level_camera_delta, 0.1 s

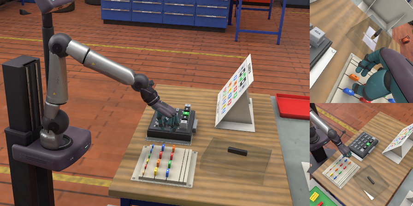R 80 825 1570, 3 100 -1, 98 -3 -17, 22, tips 15 28 125, 23 65 125, 6 65 125, -10 40 66, -22 39 60. Base. Camera 935, 1 41 91, 100 -3 0

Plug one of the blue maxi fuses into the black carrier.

R488557482500500499501t500500500i500500500m500500500r500500500l500500500
